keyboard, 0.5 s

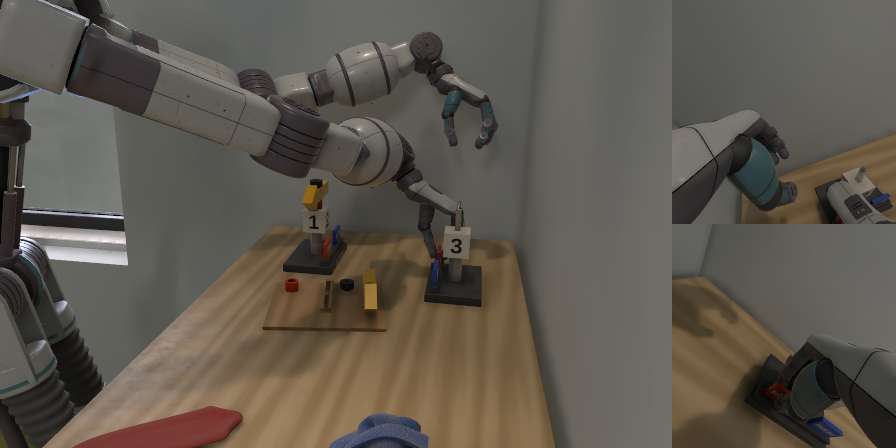R 246 485 1395, -1 98 -18, 97 -3 -22, 5, tips 21 45 153, 34 70 155, 9 70 154. L 317 241 1513, -8 93 -36, -98 0 21, 41, tips 21 -28 153, 30 -88 154, 6 -89 154. Base. Camera 549, 0 29 96, 100 0 0

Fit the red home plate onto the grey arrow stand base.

R> d1 r17 w3 z13 thumb 1 -8 0 index 0 9 0 middle 0 8 0
